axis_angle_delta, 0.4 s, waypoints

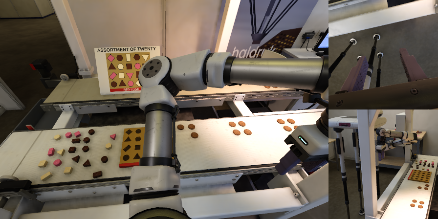R 388 -309 290, 0 0 -100, 4 -100 0, 56. Base. Head -4 42. Camera 253 -5 605, 74 -5 -67, -7 -100 0

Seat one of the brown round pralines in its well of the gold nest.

position: 5.3 13.2 -5.6; rotation: 0.01 -0.04 1.00 3.1; gripper: 3.6
head: 0.0 0.1
